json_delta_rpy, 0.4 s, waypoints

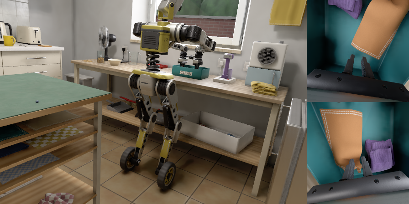R 566 -64 823, 0 0 -100, 100 2 0, 22. L 574 87 817, 0 0 -100, -100 -1 0, 22. Base. Camera -1403 -869 1121, 81 51 -28, 55 -83 8

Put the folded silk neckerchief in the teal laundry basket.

{"right": {"position": {"x": 1.8, "y": -0.3, "z": 38.1}, "grip": 0.26}, "left": {"position": {"x": 6.8, "y": -14.9, "z": 39.1}, "grip": 0.26}}
